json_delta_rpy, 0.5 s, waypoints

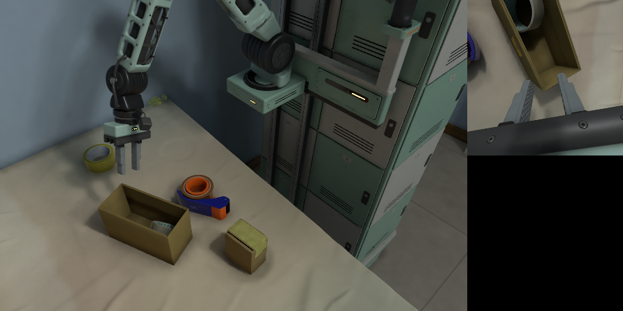R 710 -123 192, 34 27 -90, 90 20 40, 36. Camera 936 568 844, -48 -56 -67, -76 65 -1

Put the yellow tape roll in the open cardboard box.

{"arm": {"position": {"x": 22.2, "y": -203.7, "z": -33.2}, "rotation": {"roll": -6.7, "pitch": 14.5, "yaw": -19.5}}}
